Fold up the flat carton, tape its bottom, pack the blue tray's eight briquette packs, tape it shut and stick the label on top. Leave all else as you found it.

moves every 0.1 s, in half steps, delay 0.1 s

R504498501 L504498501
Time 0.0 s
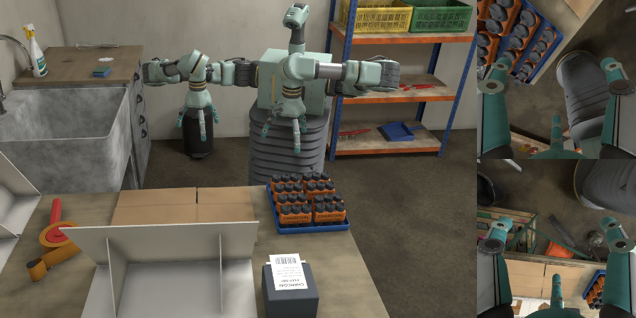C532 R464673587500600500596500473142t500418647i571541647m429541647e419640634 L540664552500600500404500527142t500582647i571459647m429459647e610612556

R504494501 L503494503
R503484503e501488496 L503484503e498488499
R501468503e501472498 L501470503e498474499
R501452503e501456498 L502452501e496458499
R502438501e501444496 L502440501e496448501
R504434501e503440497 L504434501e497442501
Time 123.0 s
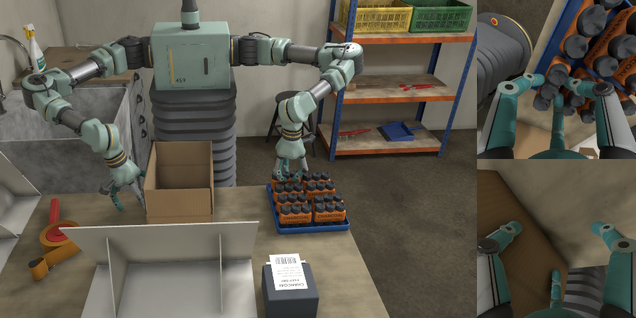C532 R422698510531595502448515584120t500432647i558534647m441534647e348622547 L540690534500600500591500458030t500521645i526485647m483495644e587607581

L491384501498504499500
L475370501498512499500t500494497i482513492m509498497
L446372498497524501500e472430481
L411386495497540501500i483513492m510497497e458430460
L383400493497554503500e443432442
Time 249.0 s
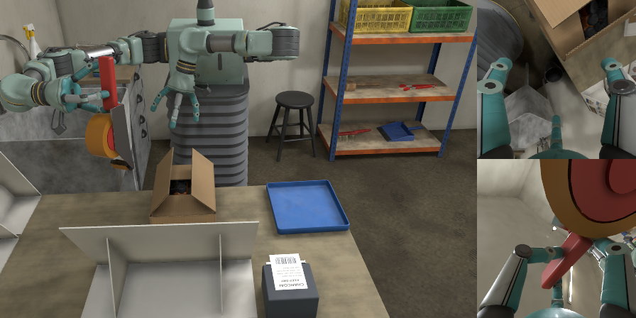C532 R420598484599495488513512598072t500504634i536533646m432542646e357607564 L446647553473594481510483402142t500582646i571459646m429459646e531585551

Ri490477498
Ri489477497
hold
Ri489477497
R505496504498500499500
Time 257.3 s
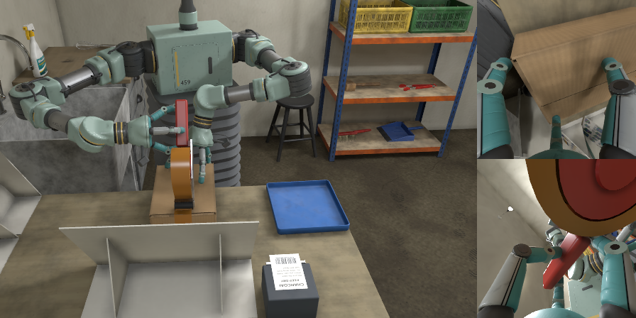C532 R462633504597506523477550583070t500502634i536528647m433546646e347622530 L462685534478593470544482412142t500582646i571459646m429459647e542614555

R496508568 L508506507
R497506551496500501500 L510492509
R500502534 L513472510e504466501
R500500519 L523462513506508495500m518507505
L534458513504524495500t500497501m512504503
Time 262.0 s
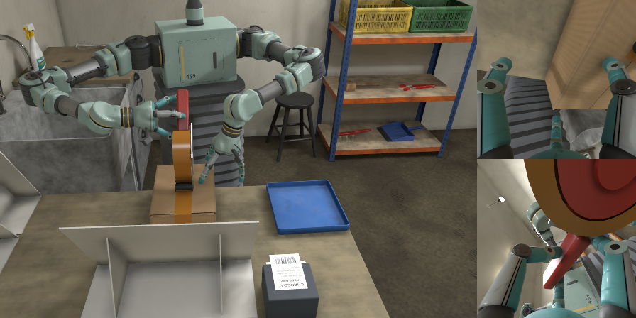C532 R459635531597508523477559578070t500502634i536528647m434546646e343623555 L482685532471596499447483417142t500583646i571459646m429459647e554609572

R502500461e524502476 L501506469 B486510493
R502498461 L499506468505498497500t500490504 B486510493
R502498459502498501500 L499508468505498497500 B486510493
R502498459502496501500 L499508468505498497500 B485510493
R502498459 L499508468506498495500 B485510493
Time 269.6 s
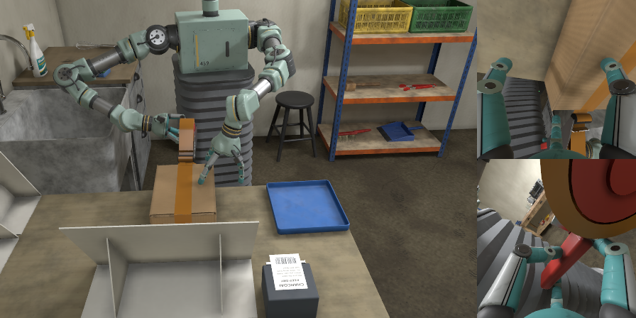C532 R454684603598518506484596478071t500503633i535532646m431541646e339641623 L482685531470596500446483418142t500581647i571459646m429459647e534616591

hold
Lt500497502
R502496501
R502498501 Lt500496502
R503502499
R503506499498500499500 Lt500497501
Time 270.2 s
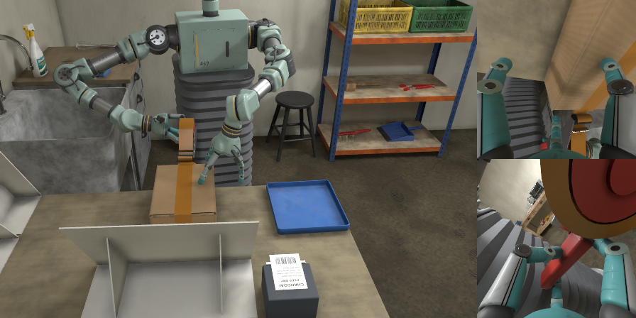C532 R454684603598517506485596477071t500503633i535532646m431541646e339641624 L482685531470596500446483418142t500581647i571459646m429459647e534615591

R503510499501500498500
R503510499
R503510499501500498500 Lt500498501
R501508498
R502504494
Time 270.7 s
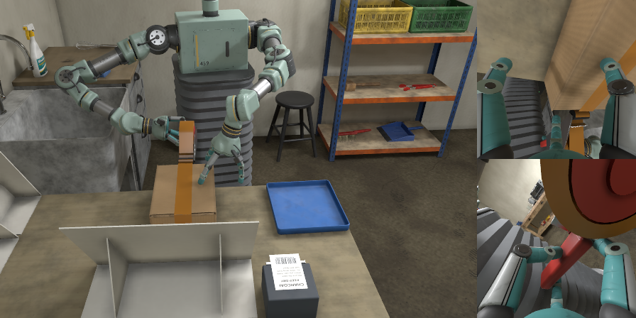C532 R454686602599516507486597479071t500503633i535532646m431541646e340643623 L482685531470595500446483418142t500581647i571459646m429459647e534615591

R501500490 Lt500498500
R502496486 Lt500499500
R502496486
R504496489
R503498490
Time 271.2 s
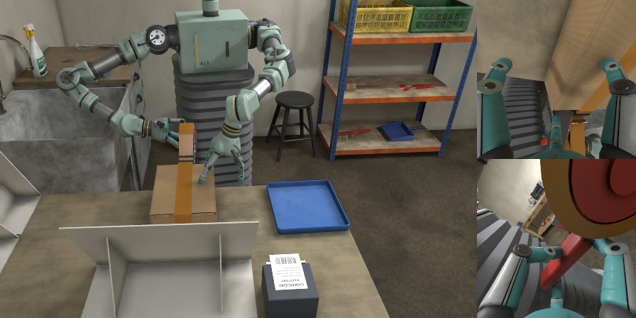C532 R454687600599516507486597479071t500503633i535532646m431541646e340644623 L482685531470596500446483418142t500582646i571459646m429459647e534616591

R502496492 Lt500498501
R502496501 L501498503500500500500
R501496503
Lt500497501
Lt500498501
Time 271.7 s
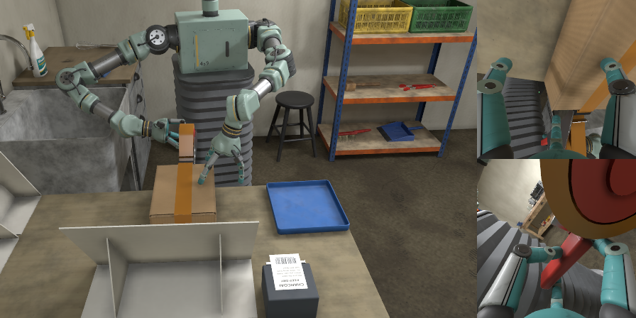C532 R455687599599515507486597479071t500503633i535532646m431541646e341645622 L482685531470595499446482418142t500581647i571459646m429459647e535616591

hold
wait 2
R501496498 L501504504t500499500
R501498496 L501508504
R502502494 Lt500499500
R502508494 L502508507t500500501
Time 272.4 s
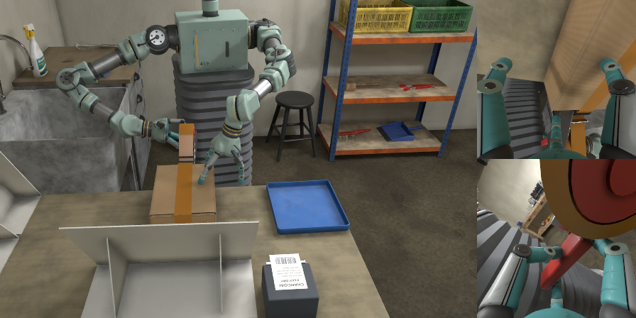C532 R454687599599516507486597479071t500503633i535532646m431541646e341645622 L482685530470595499446482418142t500581647i571459646m429459647e535616591

R502516492
R500522494 Lt500498501
R502524494
R499524496
R501522496 Lt500497501
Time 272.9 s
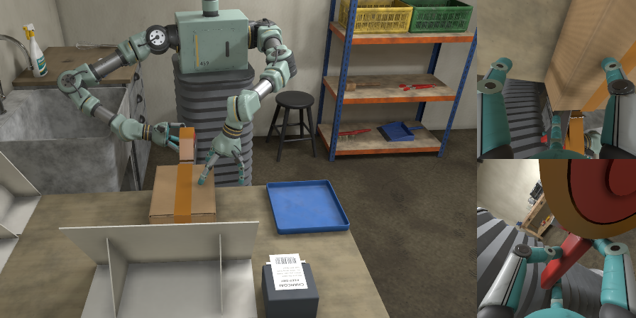C532 R455691599599515507486597479071t500503633i535532646m431541646e342647622 L482686530469595498446481418142t500583647i571459646m429459647e535616591

R501520496
R501514496
L500504506
hold
hold
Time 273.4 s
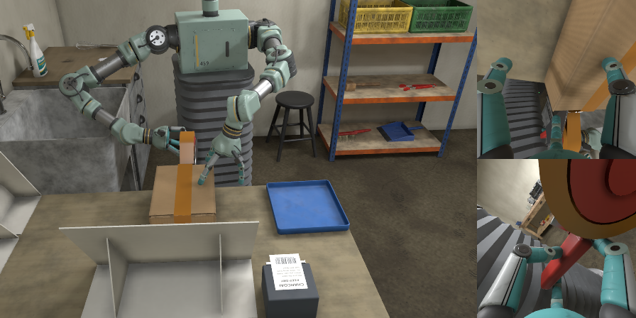C532 R455695598599515507486597479071t500503633i535532646m431542646e343650622 L482686530470595498446481418142t500583646i571459646m429459647e535616591

hold
R501488504504500501500
R500478515510500503500 Lt500496501
R497460524518500503500
R495440530527500506500
R491412516540500506500i501484500 Lt500496502
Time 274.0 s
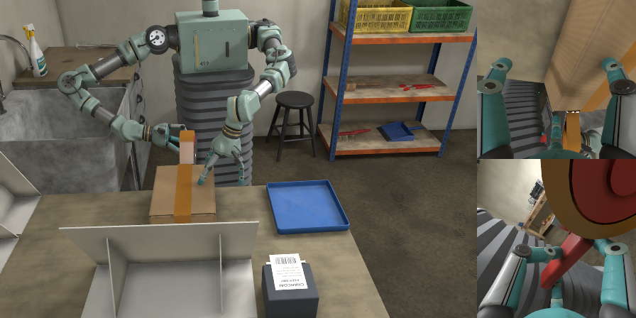C532 R454691600598516508485598486071t500503633i535532646m431541646e342647622 L482686530469595498446481418142t500583646i571459646m429459647e535616591

R487390494553500506500i498482500
R484372472561500504500i494479499
R481360461565500506500i490477498
R480356456568500504500i489477498
R481354454570502505500i489477497
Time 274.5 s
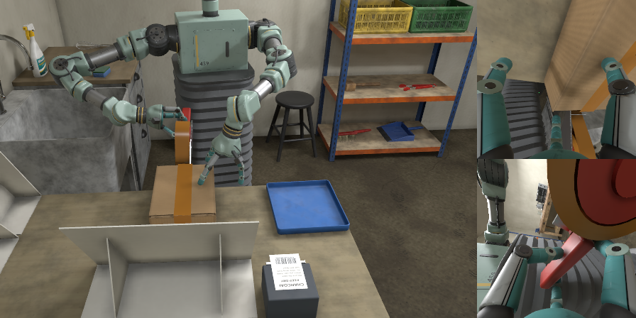C532 R451669597598516515481595525073t500504633i535535646m431540646e338633621 L482686530469595498446481418142t500583646i571459646m429459647e535616591

R478356449568502504500 L502498507
R475356440563502505500 L500492506505500497500
R471358430558500503500 L500482506506500495500
R471360420551500503500e512472468 L500472506506500494500
R470362415547500502500e520472456 L500462506506500494500
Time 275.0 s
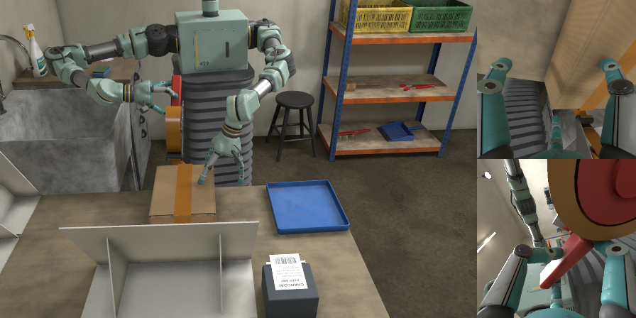C532 R446640585597512520478572565073t500504633i534535646m431540646e336623620 L482684530470596500446483418142t500581647i571459646m429459647e534615591

R470366415546500502500e523478453 L501458504506498495500t500501500
R474384427537500501500e522484457 L501464504t500502499
R480408443529500501500e520488462 L501472504t500503499
R487440467516500501500 L501480504501500498500
hold
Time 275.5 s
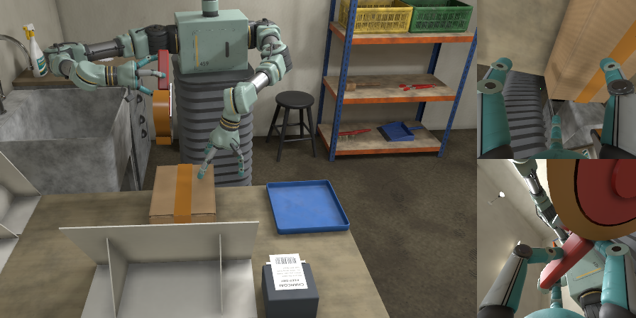C532 R440617569597507523476550583073t500504633i534534646m431540646e340618613 L481678530473596503446487417142t500582647i571459646m429459647e531611591

hold
R501494503500502500500
hold
hold
hold
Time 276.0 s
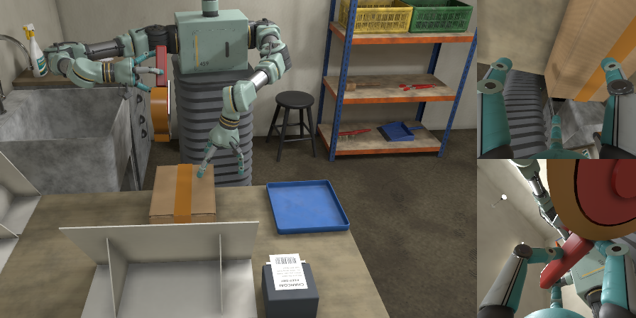C532 R439615568597506523477548585073t500504633i534534646m431540646e341618612 L481677530474596503446488417142t500582647i571459646m429459647e530610591

hold
R503496505 L502498507
L501498509
hold
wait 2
L503472505
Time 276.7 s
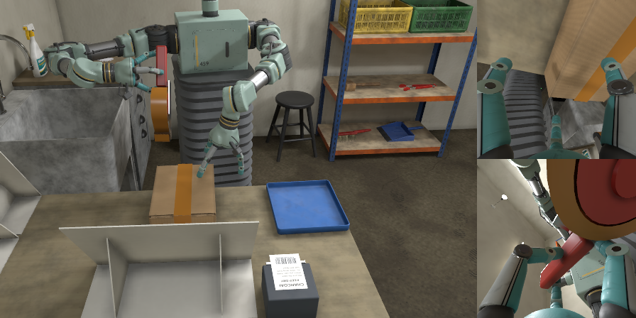C532 R439615568597506523477548585073t500504633i534534646m431540646e341618612 L481677530474596503446488417142t500582647i571459646m429459647e531610591

L504446508
R499500504500504500500 L516414515
R494504506498508499500 L533398529498498499500
R489512509497518501500 L560404550496494499500
R482520511496524501500 L586420568496492499500
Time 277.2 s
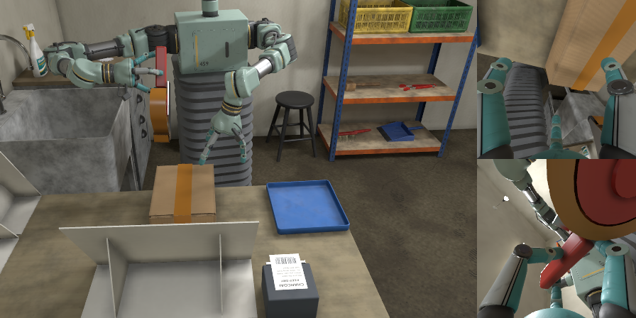C532 R438616568598506520479548585073t500504633i534534646m431540646e340618613 L484665532474596502446487417142t500582647i571459646m429459647e535603592

R479524512497530501500 L604436585494490498500
R475530513496534501500 L614444592494490500500
R473530513497536501500 L619446596494488500500
R471532512496536501500 L621446596494488498500
R471532512496536501500 L621446596494488498500
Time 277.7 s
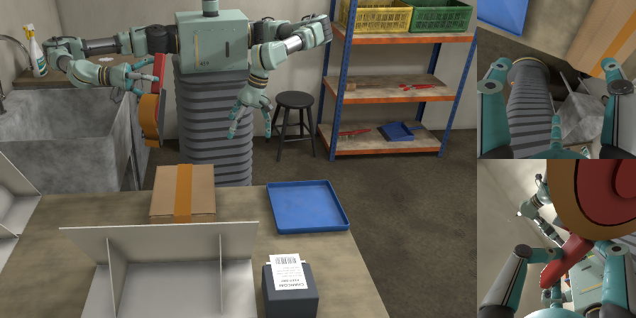C532 R434622569600506498498549587073t500504633i534534646m431540646e334616626 L505652549475597495452483414142t500582647i571459646m429459647e564590603

R473532513496536501500 L621446596494488498500
R473532513498536499500 L621446596494490498500
R475530513496536499500 L621446596494490498500
R475532513496538501500 L621446596494490498500
R474532511496538501500 L621446594494488498500
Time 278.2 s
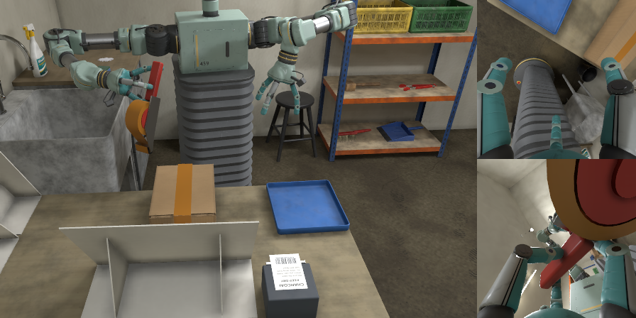C532 R428629570596505473521550584073t500504633i534534646m431540646e329612640 L530641567476596488459479411142t500582647i571459646m429459647e589583625

R474532511497536501500 L621446594494488498500
R474532511497536501500 L621446594494488498500
R473532513497536501500 L620446594494488498500e558506631
R475532513497536501500 L618448593494488498500e549512631
R479528512497532501500 L602454582496490499500
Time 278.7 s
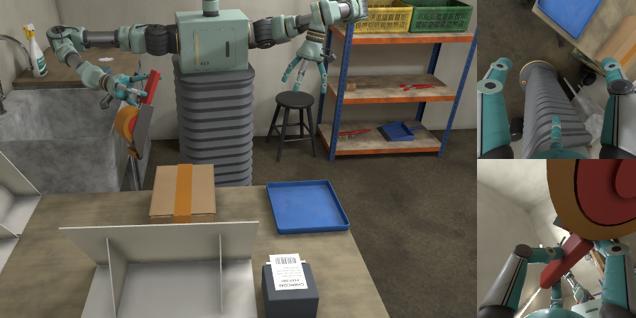C532 R422636571586505448542551575073t500504633i534534646m431540646e328613652 L555630586478596481467475409142t500582647i571459646m429459647e605583652

R484524510497524501500 L584462568496494499500
R491514508499516502500 L553476544499496497500
R495506503499508502500 L529486522
R499500502
hold
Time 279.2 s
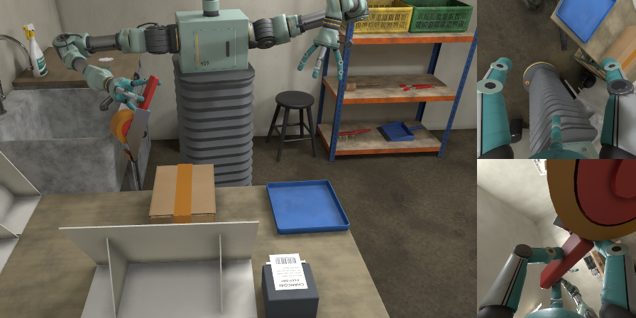C532 R419640572577505437552552568073t500504633i534534646m431540646e328623661 L568625597480596478471473408142t500582647i571459646m429459647e611586669

hold
hold
hold
hold
R499494502 L499498502
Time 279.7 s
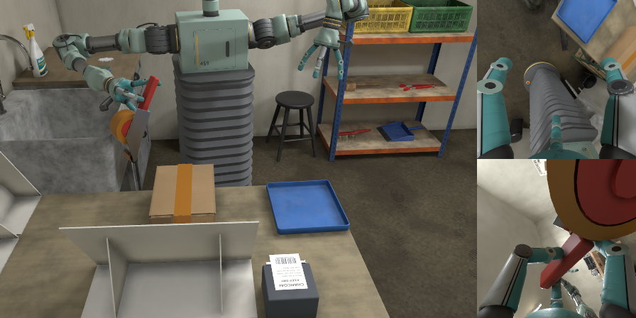C532 R419640572577505437552552568073t500504633i534534646m431540646e328623661 L568625596480596479471474408142t500582647i571459646m429459647e611586670

hold
hold
R499496502 L499498502
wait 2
B502500498
B510498492
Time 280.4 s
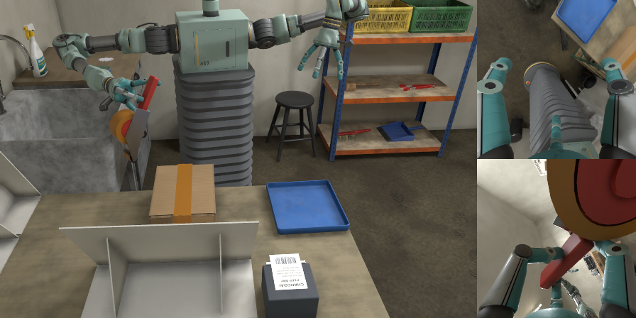C532 R418640572577505437552552568073t500504633i534534646m431540646e328623661 L568625596480596479471474408142t500582647i571459646m429459647e611586669

B523496482
B535494472
B544492465
B549490462
B549490462
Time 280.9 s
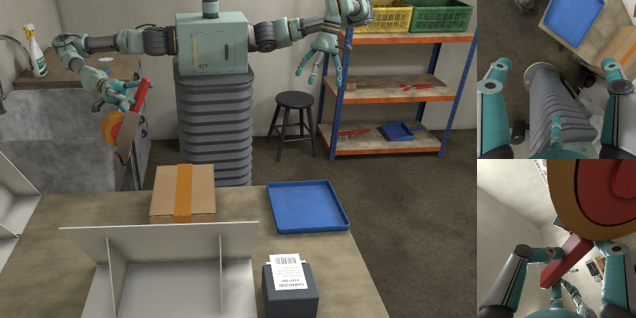C532 R411640563572505431557552563073t500504633i534535646m431540646e327623658 L562625577479596480464473411142t500582647i571459646m429459647e610586645

B544492465
B535494471
B524496481
B511498491
hold
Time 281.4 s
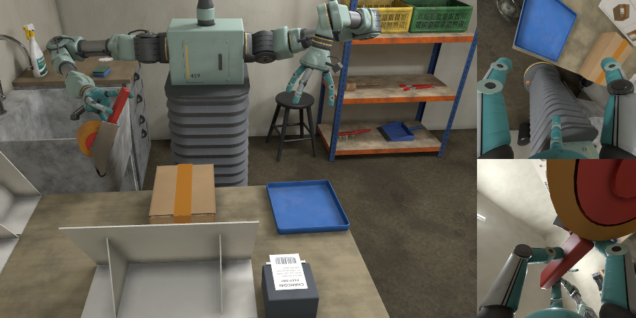C532 R398641548564505423564552557073t500504633i534534646m431540646e326623655 L549625544477596483454474415142t500582647i571459646m429459647e606586609

hold
hold
hold
hold
hold
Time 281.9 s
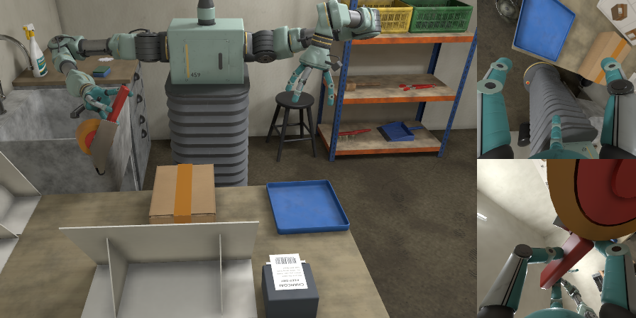C532 R398640549564505423564552556073t500504633i534534646m431540646e326623654 L549624545477596483454473415142t500582647i571459646m429459647e605586608

hold
hold
R501508509
R500522508 L501498503
R499538502501496504500
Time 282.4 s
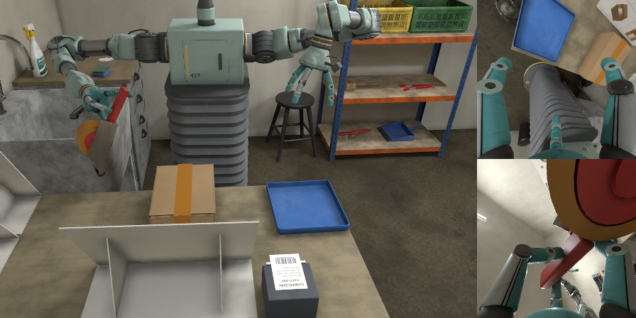C532 R398640549564505423564552556073t500504633i534534646m431540646e326623654 L549625544477596483454474415142t500582647i571459646m429459647e605586608

R499546491505488506500
R500542473509478511500
R502532454515470513500e483448398
R505522443516464515500
R509520438519462519500
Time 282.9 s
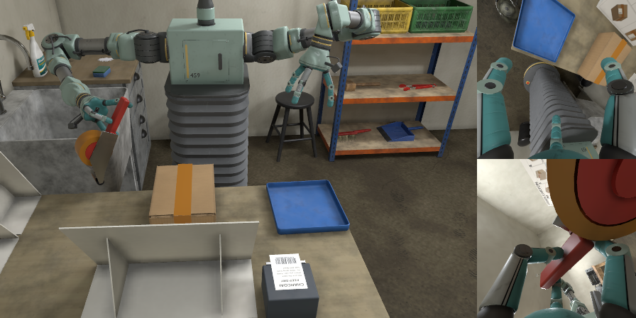C532 R397649546571510430556552564073t500504633i534535646m431540646e324618645 L549625544477596483454474415142t500582647i571459646m429459647e605586607

R513522437519460520500
R515526438519458525500
R515528438519458527500
R516530442518458529500
R517528447516458530500
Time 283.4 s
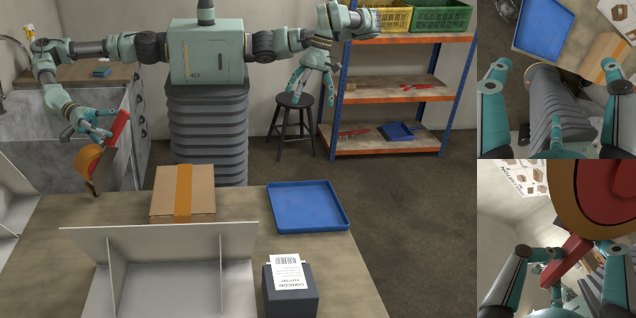C532 R400655533585528456528548583073t500504633i534534646m431540646e324617622 L549625544477596483454474415142t500582647i571459646m429459647e605586608

R519526452513456531500
R520522456511456531500
R521520460511456533500
R519520466509456532500
R520518470506456533500
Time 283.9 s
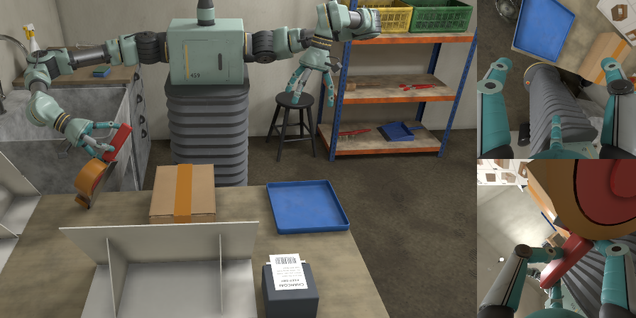C532 R404662524586549487491540591073t500504633i534534646m431540646e331620598 L549625544477596483454474415142t500582647i571459646m429459647e605586608

R516520476504456533500
R514520481503456532500
R509522484500456534500
R506524487498456533500
R501526490496456532500
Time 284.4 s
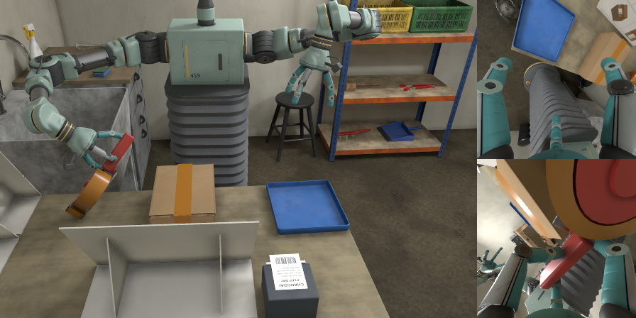C532 R407668519574566514456531584073t500504633i534534646m431540646e342618578 L549625544477596483454474415142t500582647i571459646m429459647e605586608

R496530492494456532500
R489530495492454531500
R484534497490454532500
R478534497486454531500
R471536497484456531500
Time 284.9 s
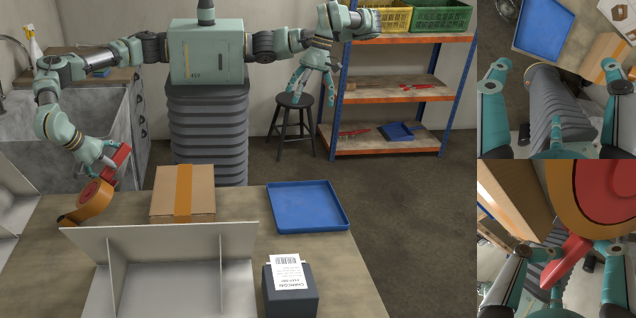C532 R405675517550580532426521564073t500504633i534534646m431540646e354614565 L549625544477596483454474415142t500582647i571459646m429459647e605586608

R463536497485456529500
R456538495483456528500
R449542490482456526500
R443542487480456525500
R440542484478456523500
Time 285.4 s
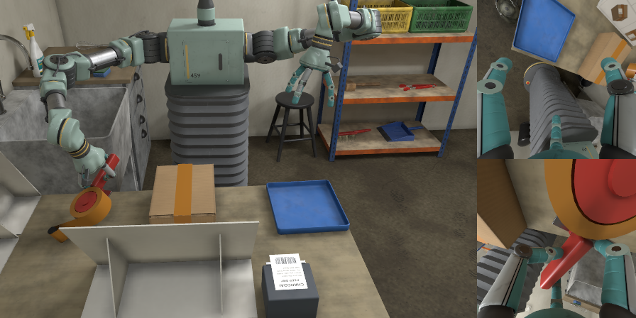C532 R397684516523591535407509536072t500504633i534534646m431540646e360612560 L549625544477596483454474415142t500582647i571459646m429459647e605586608

R439540481479458521500
R438538479480462519500
R436536476480464517500
R437534474481466515500
R441530473481470513500
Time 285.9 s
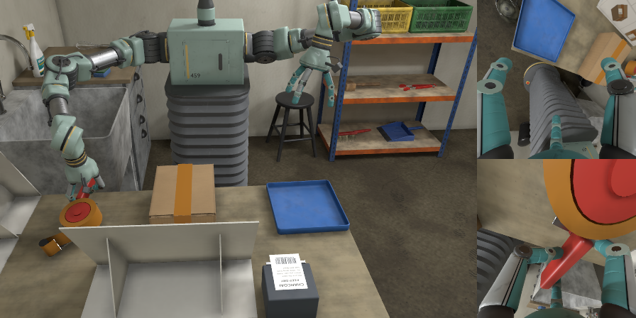C532 R384693511501597526400499507072t500504633i534534646m431540646e361612560 L549625544477596483454474415142t500582647i571459646m429459647e605586608

R448526471482474509500
R456520472486480506500
R462516474488482505500
R467512473490484505500
R468512473490486505500
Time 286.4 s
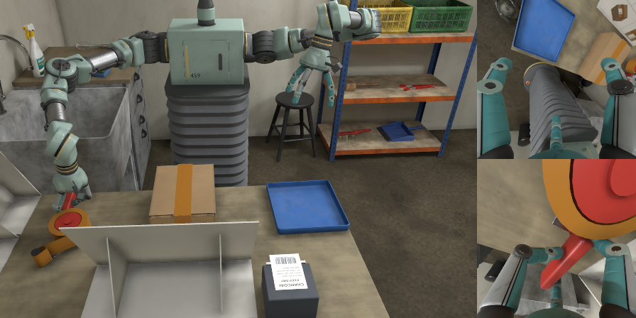C532 R373700505491598515401492490072t500504633i534534646m431541646e361615560 L549625544477596483454474415142t500582647i571459646m429459647e605586608

R468512473489486503500
R468512473489486503500
R467512473489486501500
R467512473489486503500
R468512473491486503500
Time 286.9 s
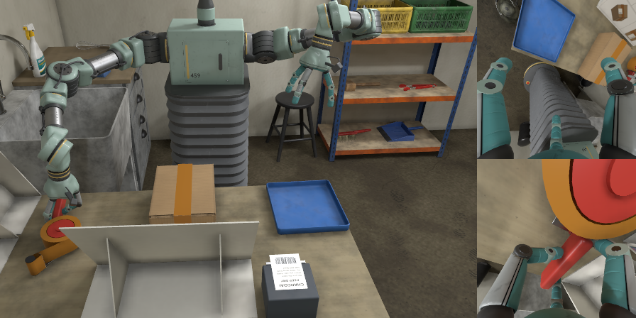C532 R366703499487599507403489480072t500504633i534534646m431541646e361618559 L549625544477596483454474415142t500582647i571459646m429459647e605586608

R472510477491488503500
R476508482493490502500
R483504488493494502500
R489500495496496501500
hold
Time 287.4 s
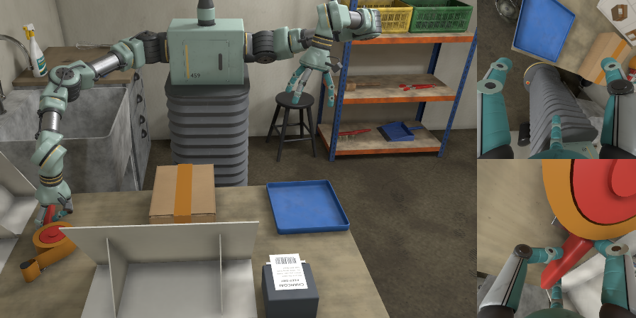C532 R361706493485599501405486473072t500504633i534534646m431541646e363621559 L549625544477596483454474415142t500582647i571459646m429459647e605586608

hold
hold
Rt500504494i501483501
Rt500488500i497481501
Rt500489498i493479500
Rt500489498i491478498m504491502
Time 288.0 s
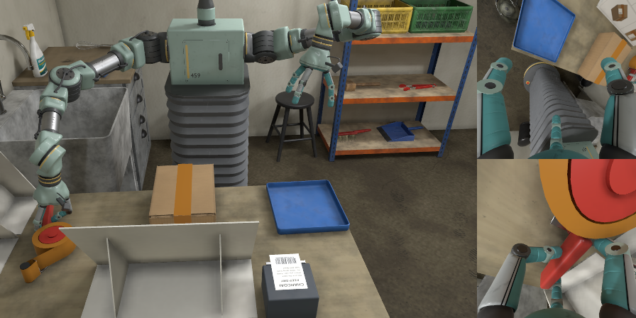C532 R360706493484599500405485472067t500499633i535530647m432539647e363621559 L549625544477596483454474415142t500582647i571459646m429459647e605586608

Rt500488498i492478496
Rt500485501i495480495
Rt500480505i499487495
hold
Rt500503506i506519503
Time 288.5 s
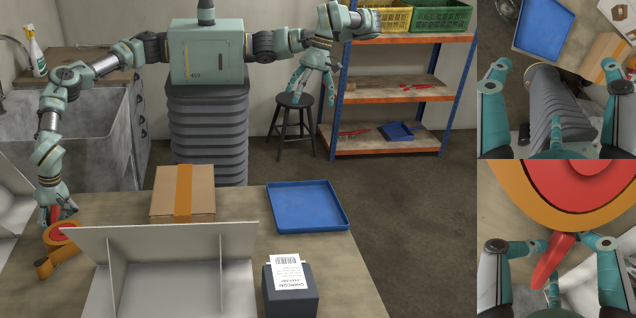C532 R360706493485599500405485473069t500475634i531506644m436530649e362621559 L549625544477596483454474415142t500582647i571459646m429459647e605586608

R501498504t500508504i511523504
Rt500504504i508522503
Rt500500503i502505500
Rt500498503i498496500
R499498502t500497502i497493500
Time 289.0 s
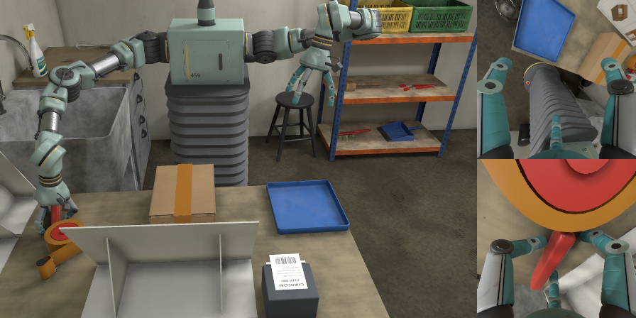C532 R360706493485599500405485472081t500474642i539528647m436530649e362621559 L549625544477596483454474415142t500582647i571459646m429459647e605586608

Rt500494502
Rt500494502
R501490503t500494503i496497500m505504498 Lt500491500i492505500m507505500
R501480503t500496502i496497500m508502498 Lt500488500i489506500m510506500
R499458502i495497500m508501498 Lt500489499i489506500m510506500
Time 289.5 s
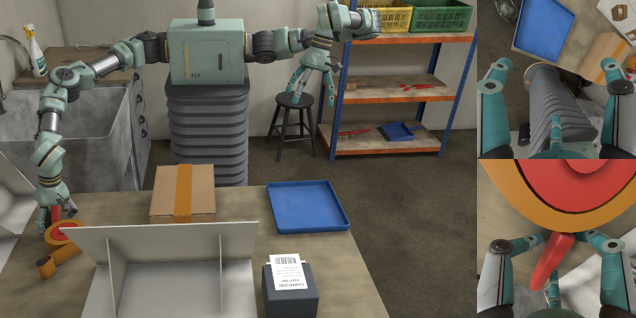C532 R360706493485599500405485472080t500467646i536521647m437531648e362621559 L549625544477596483454474415142t500580647i569460647m431460647e605586608

R499434504m509497499 Lt500492500i490506500m509505500
R501406503501500498500m510495500 L498496499t500494500i490506500m510506500
R510382501501502496500m511494500 L498496493497498501500t500495500i490506500m510506500
R528368498500506492500m511494500 L494494473493496502500t500494500i490506500m510506500
R556368494501510484500m510494500 L486492443487492502500t500493500i489506500m510506500
